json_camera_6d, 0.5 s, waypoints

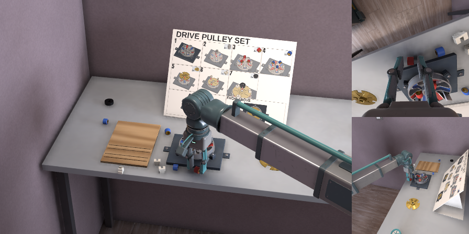R 63 149 1783, 0 82 58, -88 -28 39, 30. Base. Camera 1185, 0 -82 -58
{"arm": {"position": [0.063, 0.149, 1.783], "rotation": [-0.484, 0.507, -0.713, -0.875, -0.280, 0.395], "gripper": 0.030}, "base": [0.000, 0.000, 0.000]}

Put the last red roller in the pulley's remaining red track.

{"arm": {"position": [0.063, 0.150, 1.783], "rotation": [-0.484, 0.507, -0.713, -0.875, -0.280, 0.395], "gripper": 0.001}, "base": [0.000, 0.000, 0.000]}
